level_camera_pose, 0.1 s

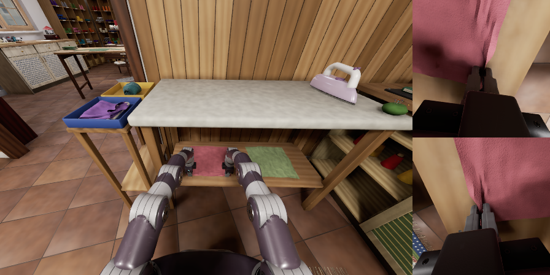R 157 809 598, -3 100 4, 0 -4 100, 9. L -104 809 601, 0 100 5, 0 5 -100, 9. Base. Camera 1142, 1 62 78, 100 -1 0
R539702400497600504500496600009 L474702400500600505500505400009 B500500500

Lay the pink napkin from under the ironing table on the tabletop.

R539703400496600505500495600007 L474703401500600507500507400007
